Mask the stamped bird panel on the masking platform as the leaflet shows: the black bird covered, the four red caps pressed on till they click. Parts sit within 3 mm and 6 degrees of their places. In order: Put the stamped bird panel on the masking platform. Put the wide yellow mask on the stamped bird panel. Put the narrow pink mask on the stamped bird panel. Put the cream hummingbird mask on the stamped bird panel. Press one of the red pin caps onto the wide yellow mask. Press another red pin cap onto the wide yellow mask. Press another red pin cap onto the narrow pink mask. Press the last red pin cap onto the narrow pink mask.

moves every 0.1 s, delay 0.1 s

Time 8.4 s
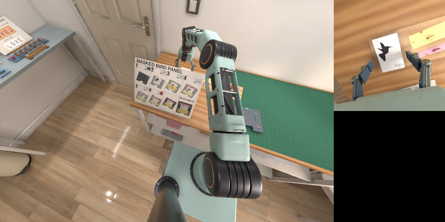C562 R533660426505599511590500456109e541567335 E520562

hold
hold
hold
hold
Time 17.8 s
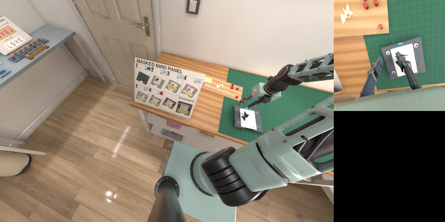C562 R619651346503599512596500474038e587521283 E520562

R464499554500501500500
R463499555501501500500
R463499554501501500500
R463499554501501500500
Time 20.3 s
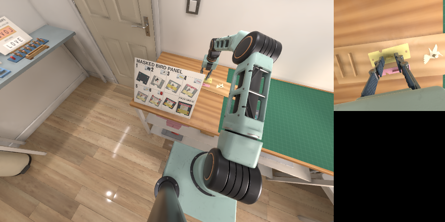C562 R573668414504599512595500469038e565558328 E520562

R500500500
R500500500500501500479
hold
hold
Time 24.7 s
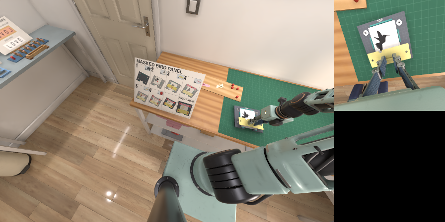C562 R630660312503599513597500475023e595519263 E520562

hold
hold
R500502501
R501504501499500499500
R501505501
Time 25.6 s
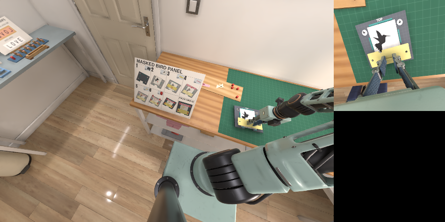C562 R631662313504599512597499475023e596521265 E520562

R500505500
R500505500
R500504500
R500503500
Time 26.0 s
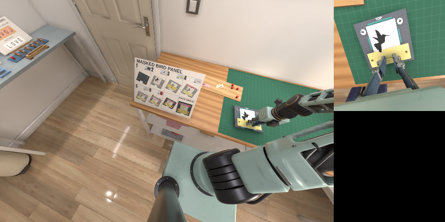C562 R630664313504599512597499475023e597522266 E520562

hold
hold
hold
R500500500500500500510
R500500500500500500509
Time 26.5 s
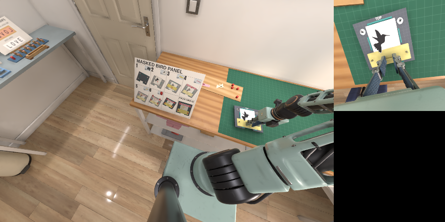C562 R631665313504599512597499476023e598522266 E520562

hold
hold
R500495500
R499485501
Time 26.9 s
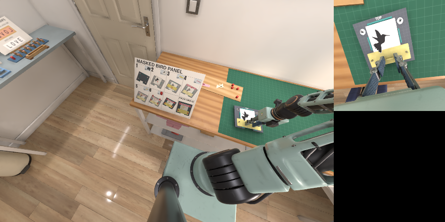C562 R631664313504599512597499476032e597521266 E520562

R494475508500501501506
R487469520499501501500e481486500
R478472534498501500500e479488511
R470482546498501500500e482494524
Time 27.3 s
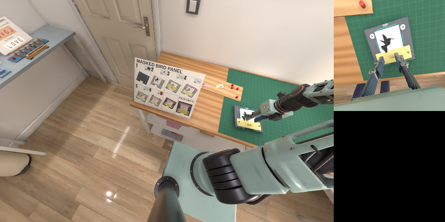C562 R625652321503599511597500474038e589516267 E520562

R465492552498501501500
R464498553498501501500
R464500554498502501500
R464500553498502501500
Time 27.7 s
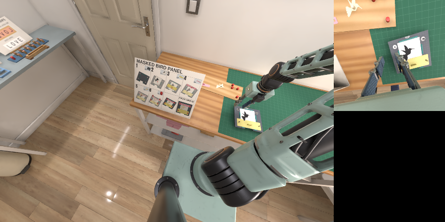C562 R610650344503600508596500472038e584518282 E520562

R463500554498502501500
R464500555498502501500
R465500554498502501500
R464500554
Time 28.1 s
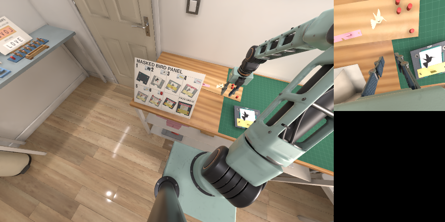C562 R594650368501600503595500469038e578525298 E520562

R464501553499501500500
R464502553499501501500
R468505548499501501500
R472509542499501500500
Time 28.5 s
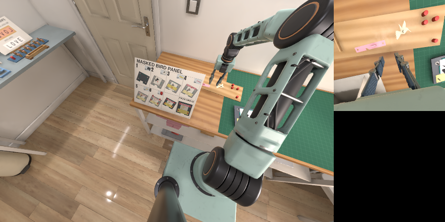C562 R578651390500600500595500467038e571537314 E520562

R478514532500501500500
R485519523
R492520513
R497517505
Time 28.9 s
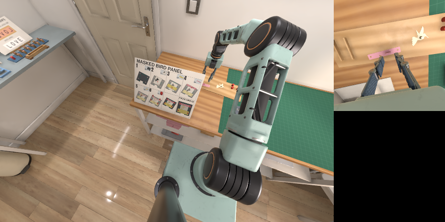C562 R571658401500600499594500466038e567548323 E520562

R500511501
R501505499500500500500
hold
hold
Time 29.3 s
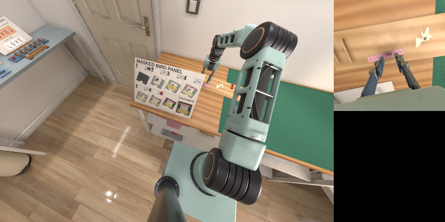C562 R571661401500600500594500467038e567550324 E520562

hold
hold
R500509500e504505500
R500517500
R500518500
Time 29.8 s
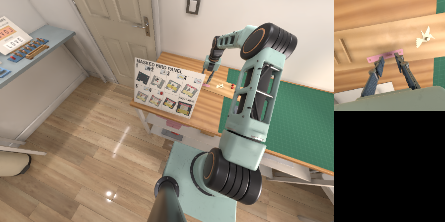C562 R571665401500600500594500467038e568552325 E520562

R499514500
R499507500
R500503500
hold
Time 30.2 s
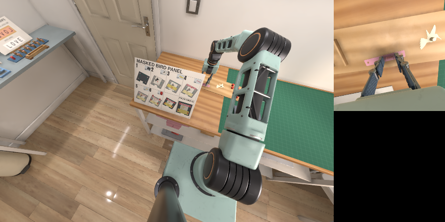C562 R571669401500600500594500467038e568554326 E520562

R500500500501500501479
hold
R500500500500500500500
R500500500
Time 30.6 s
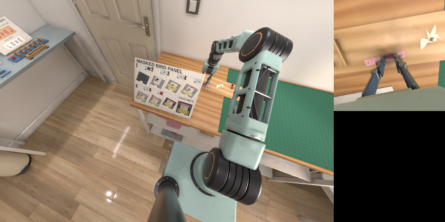C562 R571669401499600500594501467024e568554325 E520562

hold
hold
R500500500500500500493
R500500500500500500504
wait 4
R500496500
R501490499
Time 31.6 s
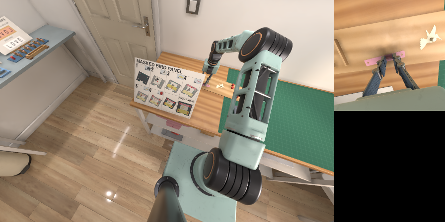C562 R571668401499600500594501467023e568553325 E520562

R504481496
R510474491
R520472482
R529476473499499500500
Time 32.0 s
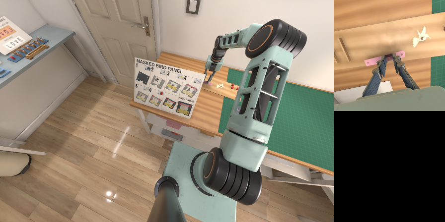C562 R576658397500600501594501467023e570545320 E520562

R537481466
R542488463499498500500
R545493460
R544496460500498501500
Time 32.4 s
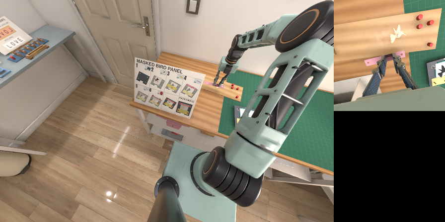C562 R593652381500600501595500469023e579534308 E520562

R543496460500498500500e523488472
R544496460499498500500
R545497459499498500500
R545498459499498500500
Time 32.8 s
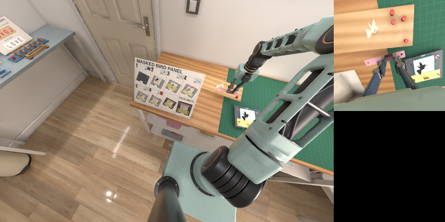C562 R613650363499600501596501472023e588530295 E520562

R544498461500498500500
R543499462500498500500
R540502464
R534505469499499500500
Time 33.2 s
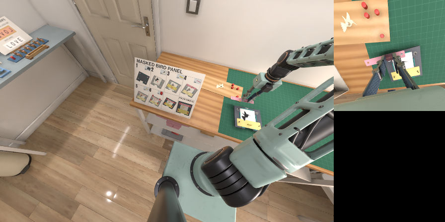C562 R631650347499600501597501475023e595528285 E520562

R527510475
R520515481
R513517488500500499500
R507515494
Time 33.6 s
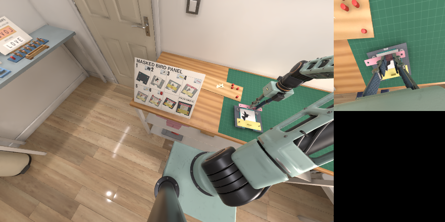C562 R641656338499600500597501475023e600531282 E520562

R502511498
R501507500
R500503500
R500501500
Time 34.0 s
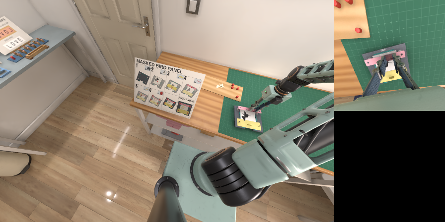C562 R641660337500600500597500475023e601533282 E520562

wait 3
R500501500
R500503500
R500505500
R499505500
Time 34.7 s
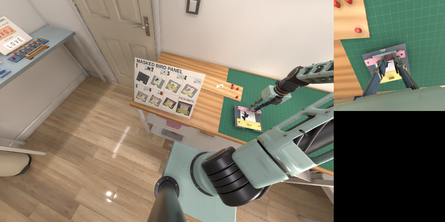C562 R641660337500600500597500475023e602534283 E520562

R499505500
R500505500
R500505500
R500504500
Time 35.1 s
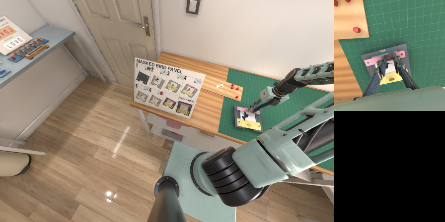C562 R641663337500600500597500475023e602535284 E520562

R500504500
R500505500
R500504500
R500503500
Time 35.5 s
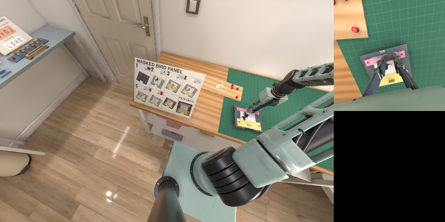C562 R641665337500600500597500475023e603536284 E520562

hold
hold
hold
R500500500500500500510
R500500500500500501509
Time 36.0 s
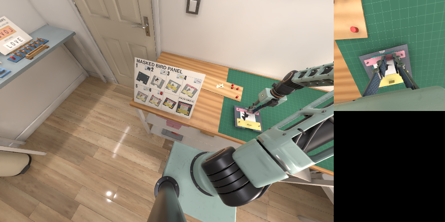C562 R641665337500600500597500475023e603536284 E520562

hold
R500500500500500500500
R500495500
R500486501
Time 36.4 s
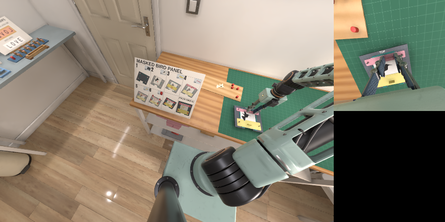C562 R641665337499600500597501475032e603536284 E520562

R497477506500500500493
R491470516500501500500e490488499
R482472529500502500500
R475481541500502500500
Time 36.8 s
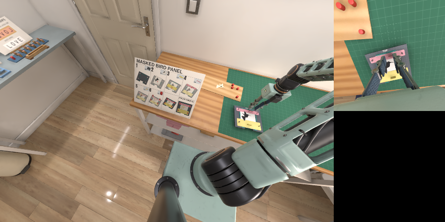C562 R639654342499600501597501474025e599531284 E520562

R470490549499503500500
R469496552499503500500
R469500551500503500500
R469501551501504500500
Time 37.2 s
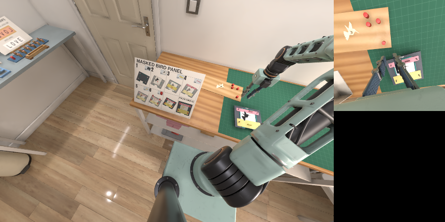C562 R626650363499600500596501471025e592535297 E520562

R470502550
R471503548500503499500
R474507543
R477511538501502500500
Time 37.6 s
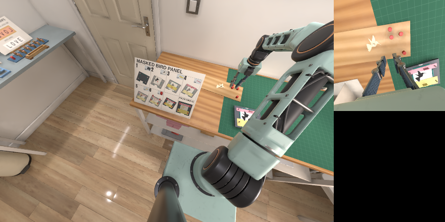C562 R613651384500600499594500466025e585545312 E520562

R484515527501502500500
R490519517
R494519510
R498515504
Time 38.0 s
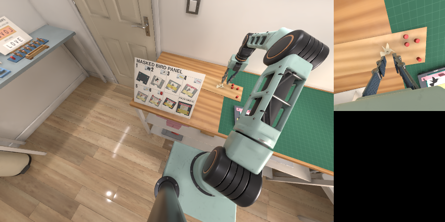C562 R606659395500600499593500464025e583554318 E520562

R500509501
hold
hold
hold
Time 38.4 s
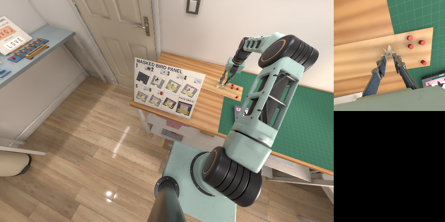C562 R606662395500600500593500464025e583555319 E520562

hold
hold
R500509500
R500517500
R500518500
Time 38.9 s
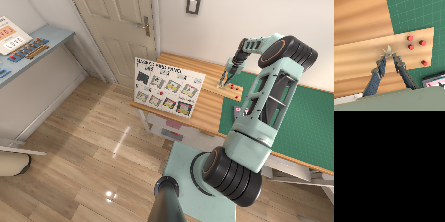C562 R606666395500600500593500464025e583557320 E520562

R500513500
R500507500
hold
hold
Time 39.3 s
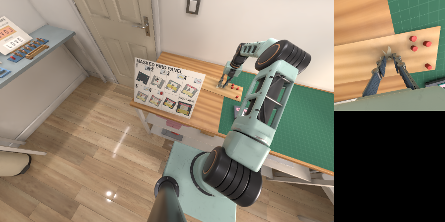C562 R606669395500600500593500464025e583559320 E520562

R500500499500500500475
hold
hold
hold
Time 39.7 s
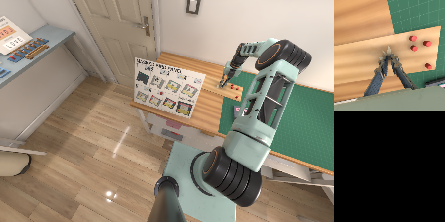C562 R606669395500600500593500464010e583559320 E520562

hold
hold
R500495500
R501489499
R503480494500498500500
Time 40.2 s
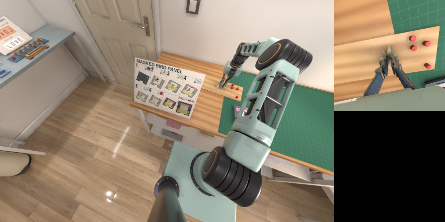C562 R606667395500600500593500464010e583558320 E520562

R506473486500496501500e508477484
R511471473500493501500
R516475461500490500500
R519481451499486500500
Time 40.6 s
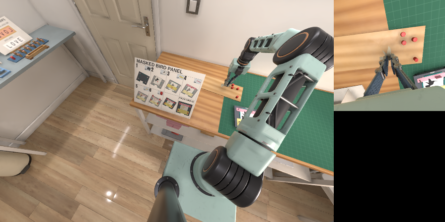C562 R611656384500600501597500474010e587544309 E520562

R521487445499484501500
R522493443499484501500
R523495442499483501500
R523497442499483500500
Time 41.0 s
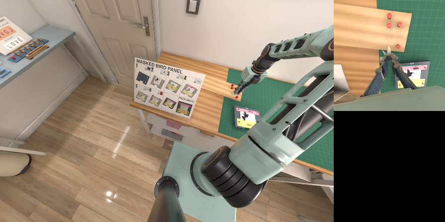C562 R620651359500600501600500499010e593531292 E520562

R522499445500484500500
R520503449500486501500e512490465
R518507454499488501500e512495470
R514514463499491500500e511500480
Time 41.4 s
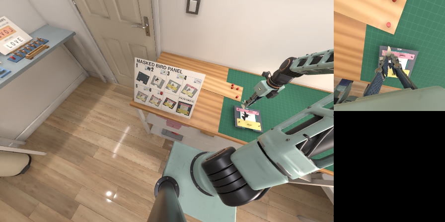C562 R629653337499600501598500521010e597526277 E520562

R510518474499494500500
R506520486499496500500
R503519493500498500500
R501513497
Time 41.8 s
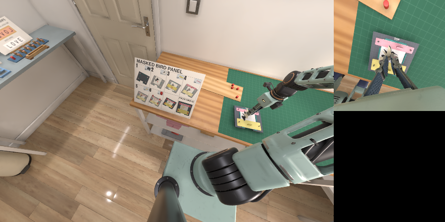C562 R632661329499600500596501527010e601529275 E520562

R500508499
hold
hold
hold
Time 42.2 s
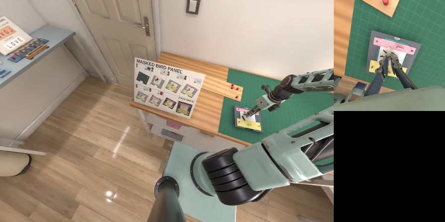C562 R632663329499600501596500527010e602530275 E520562

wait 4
R500501500499500499500
R499503499
R499504500499500499500
R500504500
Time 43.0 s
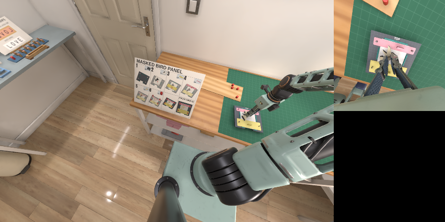C562 R632664329500600499596500527010e602530277 E520562

R501504500
R500504500
R500503500
R500502500
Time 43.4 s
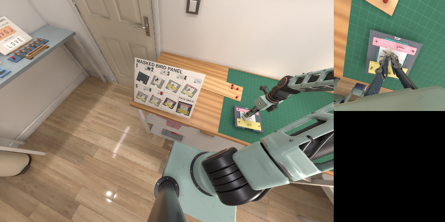C562 R632665329501600499596500527010e602531277 E520562

R500502500
R500501500
hold
hold
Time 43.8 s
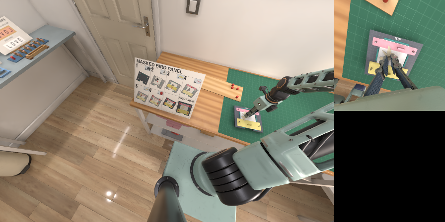C562 R632666329501600499596499527010e602531277 E520562

R500500500499500500510
hold
hold
hold
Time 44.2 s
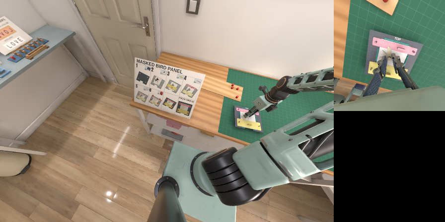C562 R632666329501600498596500527020e602531278 E520562

R500495500
R500487500
R499477506501503500510
R499469516500508500500
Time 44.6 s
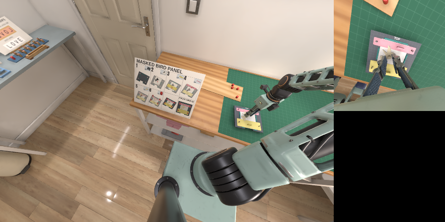C562 R632660330501600499597499525022e600528277 E520562

R497470532500515500500
R496478548500521500500
R495490555500524501500
R496499555500525500500
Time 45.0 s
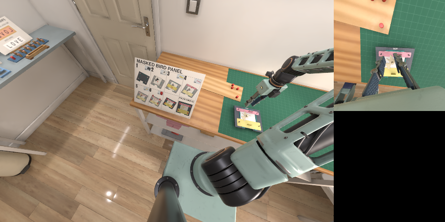C562 R631651348500600499600500497030e596530286 E520562

R496505549501523500500
R495510544501519500500
R497515531501513499500
R499519519501508499500
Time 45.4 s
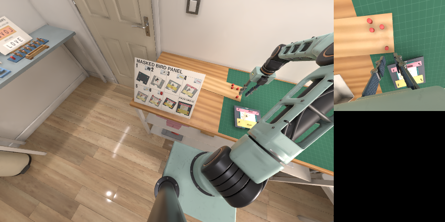C562 R629655367499600499595500468030e594540300 E520562

R500519509501505499500
R500516504
R500509501
hold
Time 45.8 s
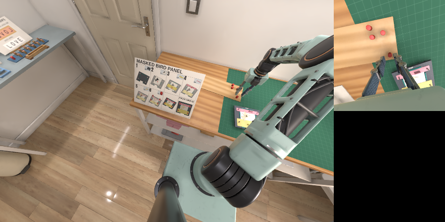C562 R629661369500600499593500464030e595544303 E520562

R500501499
hold
R501500500
hold
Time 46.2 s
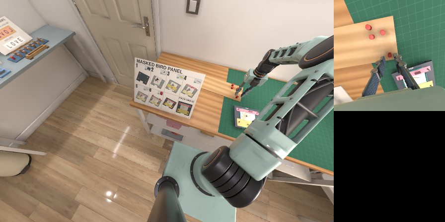C562 R629662369500600500593500464030e595544303 E520562

hold
hold
R501508500e505506499
R502516500
R502518500
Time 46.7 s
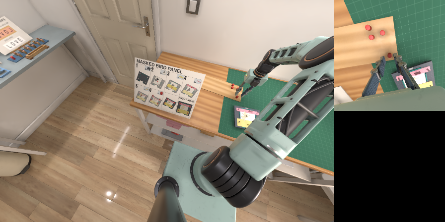C562 R629664369500600500593500464030e597547303 E520562

R500514500
R499507500
hold
hold
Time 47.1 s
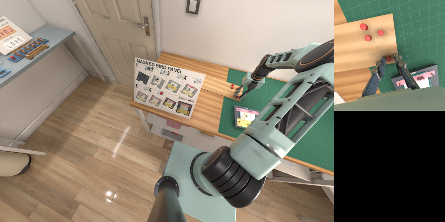C562 R629669369500600500593500464030e597549304 E520562

R500500500500500500470
hold
hold
hold
